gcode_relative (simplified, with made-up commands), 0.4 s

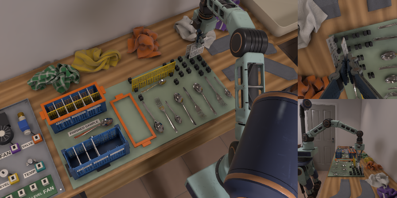R 631 -253 1001, 1 0 -100, -100 -2 -1, 2. Base. Camera -107 456 2134, 44 -27 -86, -49 -87 2

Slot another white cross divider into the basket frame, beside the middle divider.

G91 G1 X-24.3 Y103.7 Z28.9 A1.4 B0.1 C12.4 S0.0
